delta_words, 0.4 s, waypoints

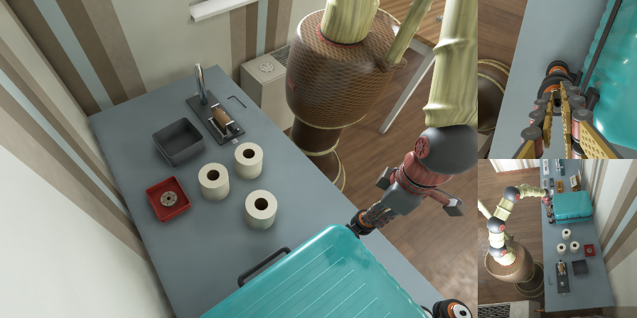R 316 611 245, 0 100 1, -59 1 -81, 8. Base. Camera 828, -1 83 56, 100 2 0

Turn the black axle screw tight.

R left 5 down 1 near 2 cw 43 tipleft 1 close 8 B500500500
